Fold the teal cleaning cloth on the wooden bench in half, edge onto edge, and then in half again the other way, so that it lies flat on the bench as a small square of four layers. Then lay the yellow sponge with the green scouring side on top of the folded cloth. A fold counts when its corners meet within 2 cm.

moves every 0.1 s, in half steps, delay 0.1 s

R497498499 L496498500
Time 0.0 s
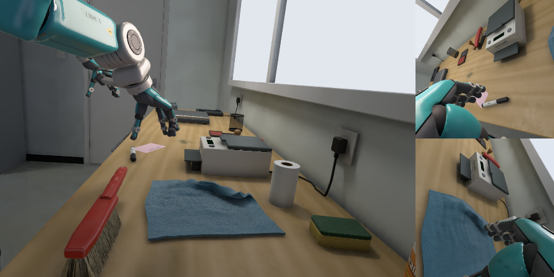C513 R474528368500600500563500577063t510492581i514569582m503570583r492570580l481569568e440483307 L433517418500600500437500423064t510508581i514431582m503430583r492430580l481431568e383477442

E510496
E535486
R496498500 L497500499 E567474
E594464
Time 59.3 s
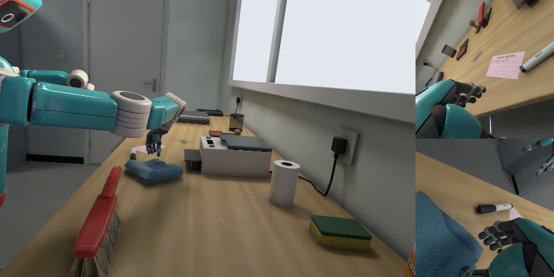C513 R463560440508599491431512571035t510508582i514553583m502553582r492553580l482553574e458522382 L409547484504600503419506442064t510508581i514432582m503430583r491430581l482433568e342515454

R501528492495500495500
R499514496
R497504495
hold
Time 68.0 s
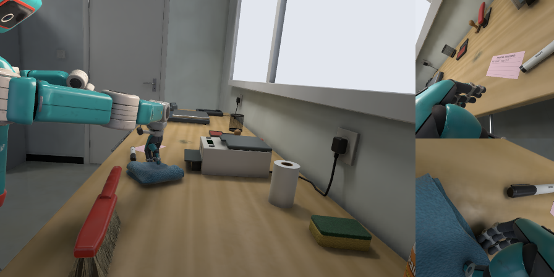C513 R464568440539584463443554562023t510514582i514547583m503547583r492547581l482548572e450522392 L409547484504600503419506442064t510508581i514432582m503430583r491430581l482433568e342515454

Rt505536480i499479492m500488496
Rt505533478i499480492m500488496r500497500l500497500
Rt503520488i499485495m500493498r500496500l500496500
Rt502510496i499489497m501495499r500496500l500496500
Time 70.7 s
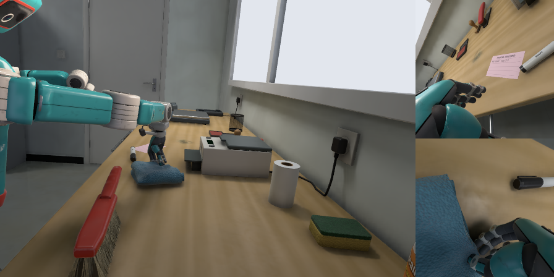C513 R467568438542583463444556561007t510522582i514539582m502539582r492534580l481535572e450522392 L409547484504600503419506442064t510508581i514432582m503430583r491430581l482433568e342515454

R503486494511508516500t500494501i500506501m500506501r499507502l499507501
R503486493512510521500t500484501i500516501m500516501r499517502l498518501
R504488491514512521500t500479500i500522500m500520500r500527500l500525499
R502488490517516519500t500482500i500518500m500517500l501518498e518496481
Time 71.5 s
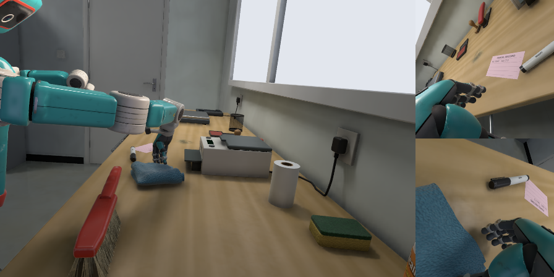C513 R468565438516595475448530580053t510500582i514562583m502563582r492562580l481563571e457521384 L409547484504600504419506442064t510508581i514432582m503430583r491430581l482433568e342515454

R498500491504518503500
R500498492500514500500
R500498492500510500500
R500500490500508500500
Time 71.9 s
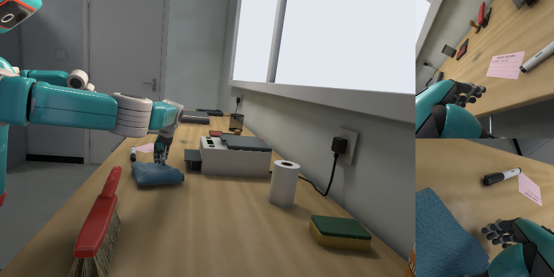C513 R468565437512596475458527586054t510499582i514563583m502563582r492563580l481564570e459522380 L409547484504600504419506442064t510508581i514432582m503430583r491430581l482433568e342515454

R500502490500506500500
R500504490
R500506490
R500508490
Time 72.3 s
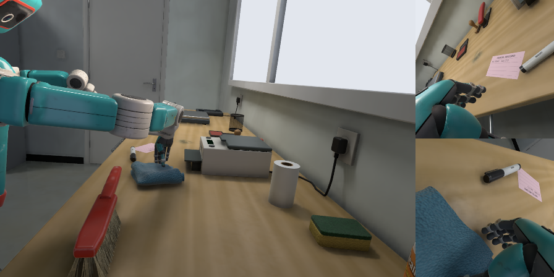C513 R469566435511596475461527588054t510499582i514563583m502563582r492563580l481564570e460522378 L409547484504600504419506442064t510508581i514432582m503430583r491430581l482433568e342515454

R502508490
R500508492
R499506496
hold
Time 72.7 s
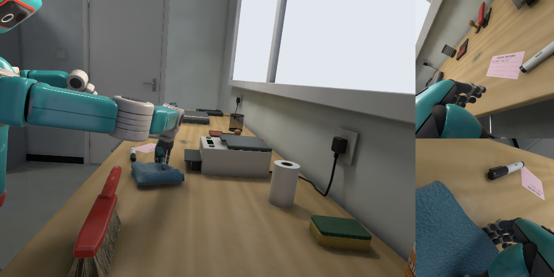C513 R469568434511596475461527588054t510499582i514563583m502563582r492563580l481564570e461523377 L409547484504600504419506442064t510508581i514432582m503430583r491430581l482433568e342515454

hold
Rt500506500i499494500m500494500r500495500l501496502
R499498494
Rt500506500r500495500l500496501
R499498494t500506500i500495500m500495500r500495500l500494501
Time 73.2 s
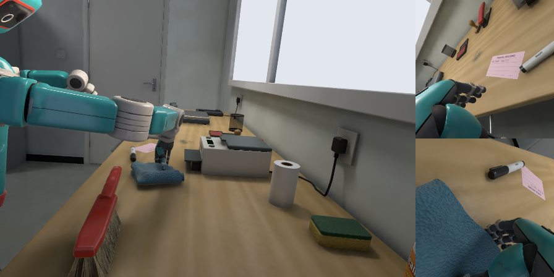C513 R469568434511596475461527588047t510502582i514558583m502559582r492560580l482561571e460523377 L409547484504600503419506442064t510508581i514432582m503430583r491430581l482433568e342516454

R499498494t500506500i500495500m500495500r500495500l500494500
R499496494t500506500i500495500m500495500r500495500l500495500
Rt500506500i500495500m500495500r500495500l500496500
R499496496i500495500m500496500r500495500l500495500
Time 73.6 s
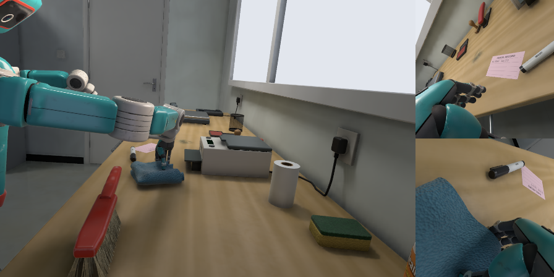C513 R470568434511596475461527588037t510506582i513553583m502553582r492554580l482554572e461523377 L409547484504600504419506442064t510508581i514432582m503430583r491430581l482433568e342515454

R499496494t500505500i500495500m500495500r500495500l500495500
Rt500505500i500495500m500496500r500495500l500495500
R499496494t500505500i500495500m500496500r500495500l500495500
Rt500505500i500495500m500496500r500495500l500495500
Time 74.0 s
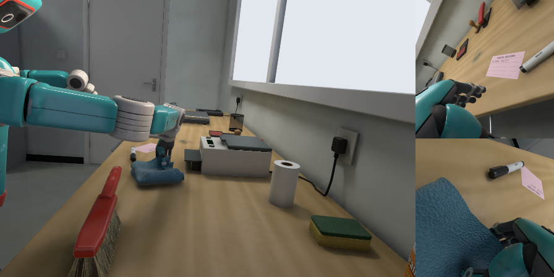C513 R470567433511596475461527588028t510510582i513547583m503547582r492548580l482548572e461523376 L409547484504600504419506442064t510508581i514432582m503430583r491430581l482433568e342515454

Rt500499500i500494500m500496500r500495500l500495500
R499500494i500494500m500496500r500495500l500495500
Ri500494500m500496500r500495500l500495500
Ri500493499m500496500r500495500l500495500
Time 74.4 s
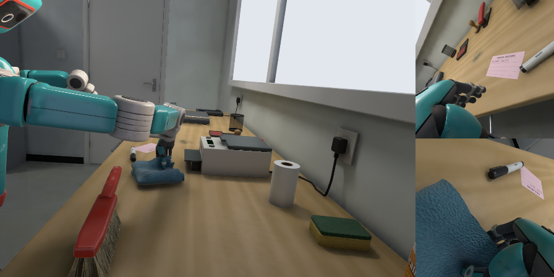C513 R470567433511596475461527588022t510510582i513542583m503543582r492542580l482542572e461523376 L409547484504600503419506442064t510508581i514432582m503430583r491430581l482433568e342515454

R499498496t500501500i500493499m500495500r500495500l500495500
Ri500493499m500495500r500494500l500495500
Ri500494499m500495500r500494500l500494500
Ri500494498m500495500r500494500l501495500
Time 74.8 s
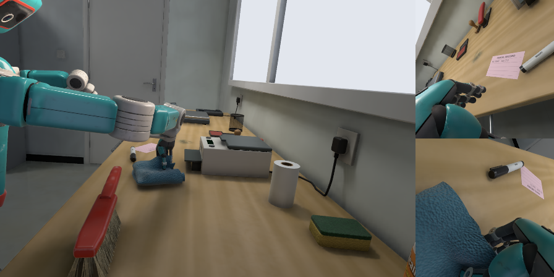C513 R470567433511596475461527588019t510508582i514536583m503537583r492536581l481536572e461523376 L409547484504600504419506442064t510508581i514432582m503430583r491430581l482433568e342515454

Ri500493498m500495500r500494499l501496500
Rm500495500
Rm500494500
Rt501516498i499494498m501497498
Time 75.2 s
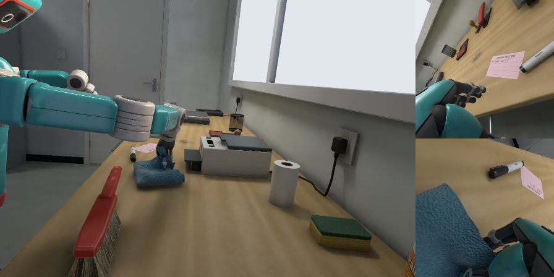C513 R470567433511596475461527588017t510506582i514533583m502532583r491530581l482531573e461523376 L409547484504600504419506442064t510508581i514432582m503430583r491430581l482433568e342515454

Rt503534489i498485492m501492494
R498500498t506546475i496477484m502488490
Rt506544471i496476482m501485490
Ri496476481m502485490
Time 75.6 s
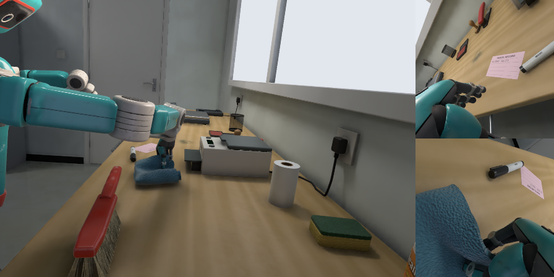C513 R470567433511596475461527588006t511515581i514531582m503531583r491530581l482530572e461523376 L409547484504600504419506442064t510508581i514432582m503430583r491430581l482433568e342515454

Rm502484490
Rt506541471i495475481
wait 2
R496494497t506541470
R497486495
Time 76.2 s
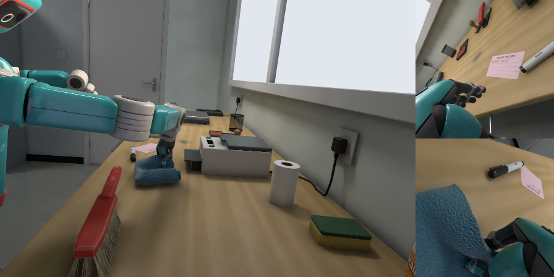C513 R470567433511596475461527588005t511516581i514531582m502531584r491530581l482530572e461523376 L409547484504600504419506442064t510508581i514432582m503430583r491430581l482433568e342516454

R497482495
R497482495
R498488498
R498494498
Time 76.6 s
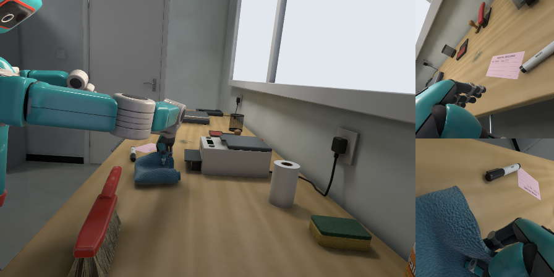C513 R470564433511596475461527588004t511516581i514531582m502530583r491530581l482530572e462522375 L409547484504600503419506442064t510508581i514432582m503430583r491430581l482433568e342516454

hold
hold
hold
L501502494500508500500
Ri494475481 L505504493500516500500
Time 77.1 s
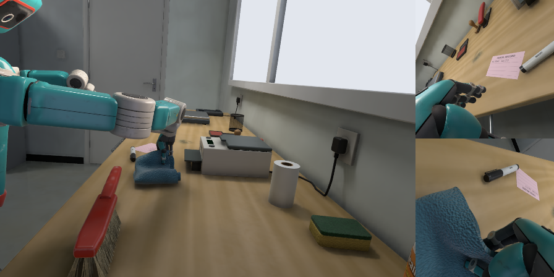C513 R470563433511596475461527588004t511516581i514531582m502530583r491530581l482530572e462521375 L409547484504600504419506442064t510508581i514432582m503430583r491430581l482433568e342515454

L508506489500526502500
L510508488500532502500
L513508486500536502500
L513510486500538502500
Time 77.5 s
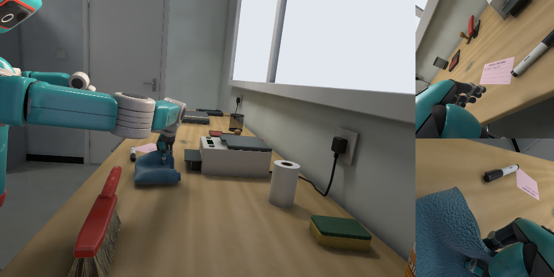C513 R470563433511596475461527588004t511516581i514531582m502530583r491530581l482530572e462521375 L411548482504600502410505457064t510508581i514432582m503430583r491430581l482433568e343516455

L513510486500538502500
L513508486500538500500
L511508486500538500500
L511510486502536502500
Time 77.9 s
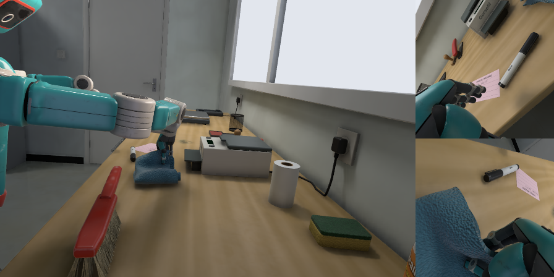C513 R470563433511596475461527588004t511516581i514531582m502530583r491530581l482530572e462521375 L414551480503600501401503484064t510508581i514432582m503430583r491430581l482433568e347518455

L513510486502538502500
L513508486500538502500
L511508486500538502500
L511510486500538502500
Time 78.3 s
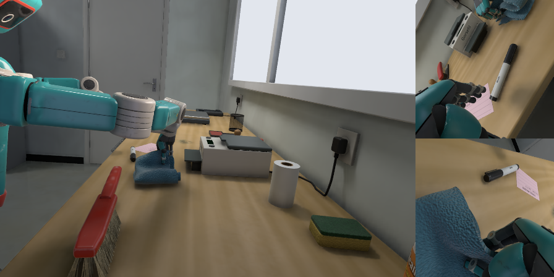C513 R470563433511596475461527588004t511516581i514531582m502530583r491530581l482530572e462521375 L417553478502600500401502512064t510508581i514432582m503430583r491430581l482433568e352520455

L513510486500538500500
L513508486500536500500
L511508486502534502500
L509508485502532502500
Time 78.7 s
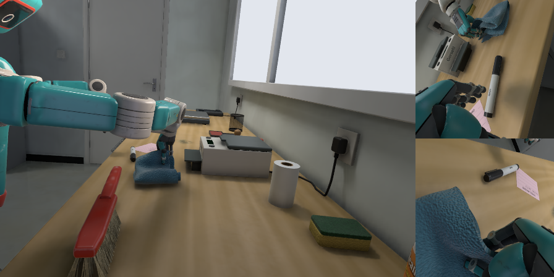C513 R470563433511596475461527588004t511516581i514531582m502530583r491530581l482530572e462521375 L420555475501600499408502539064t510508581i514432582m503430583r491430581l482433568e360522455

L507506487500526502500
L504504491500518500500
hold
hold
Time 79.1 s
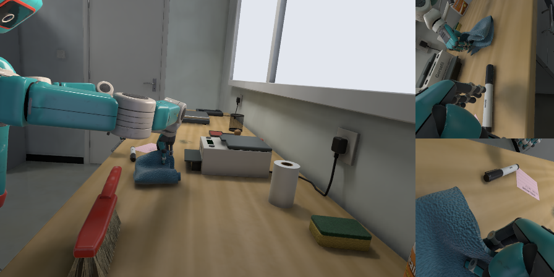C513 R470564433511596475461527588004t511516581i514531582m502530583r491530581l482530572e462521375 L422557474500600500417500556064t510508581i514432582m503430583r491430581l482433568e367522454

hold
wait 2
L495498495
hold
hold
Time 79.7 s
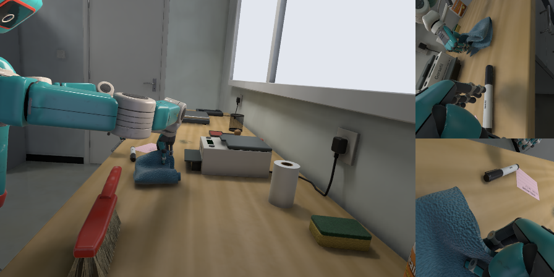C513 R470564433511596475461527588004t511516581i514531582m502530583r491530581l482530572e462521375 L422557474500600500418500557064t510508581i514432582m503430583r491430581l482433568e367522454

hold
Rt505540474i495478484m502487491r501500500l500501500
Rt502529489i498489493m501496496r500505500l499505501
Rt499511499i500505500m500507499r500509500l499511500
Rt499503501i500511501m500511499r500509500l500512500
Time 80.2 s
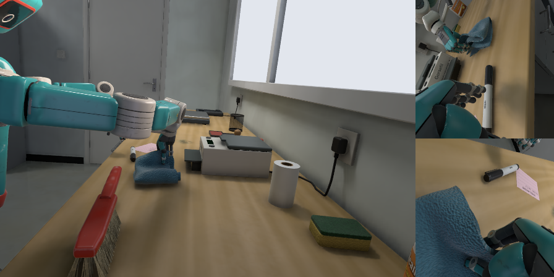C513 R470563433511596475461527588005t512518581i514534583m503533584r491533581l482533573e462521375 L422557474500600500417500556064t510508581i514432582m503430583r491430581l482433568e366522454

Rt498501500i499508499m499508498r501507499
Rm499505498r501505500
Rt498501500m499503499r500503500
Rt498501500m500499500
